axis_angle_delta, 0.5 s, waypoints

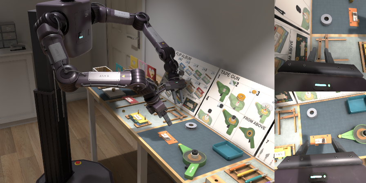R 625 -170 107, 37 34 -86, 67 -75 -1, 78. L 638 128 72, 34 -42 -84, -77 -64 0, 28. Camera 899 -1435 771, -29 88 -38, 95 31 0

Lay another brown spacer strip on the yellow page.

right position: 0.0 0.0 0.0
left position: 0.8 -0.8 -4.9; rotation: 0.74 -0.37 0.56 0.7
